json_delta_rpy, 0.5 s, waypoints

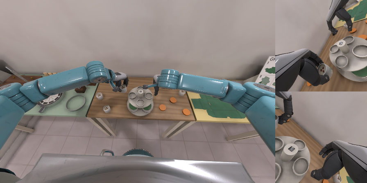R 491 -94 927, 1 0 -100, 100 -4 1, 56, tips 15 11 125, 21 82 125, 4 82 125. L 491 108 933, 1 0 -100, -87 50 -1, 34, tips 15 -22 124, 21 -72 125, 4 -71 125. Base. Head 2 53. Camera 136 3 1371, 60 2 -80, 4 -100 0

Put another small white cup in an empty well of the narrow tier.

{"right": {"position": {"x": 34.9, "y": -110.3, "z": -34.8}, "rotation": {"roll": -0.1, "pitch": 0.2, "yaw": 1.2}, "grip": 0.59, "thumb": {"thumb_x": 0.3, "thumb_y": 0.0, "thumb_z": 0.0}, "index": {"index_x": 0.0, "index_y": 0.1, "index_z": 0.0}, "middle": {"middle_x": 0.0, "middle_y": 0.1, "middle_z": 0.0}}, "left": {"position": {"x": -29.4, "y": -54.9, "z": 11.6}, "rotation": {"roll": 0.1, "pitch": 0.1, "yaw": 0.0}, "grip": 0.20, "thumb": {"thumb_x": 2.2, "thumb_y": -24.9, "thumb_z": -7.0}, "index": {"index_x": -1.0, "index_y": 17.1, "index_z": -5.0}, "middle": {"middle_x": 0.2, "middle_y": 8.8, "middle_z": -2.2}}}
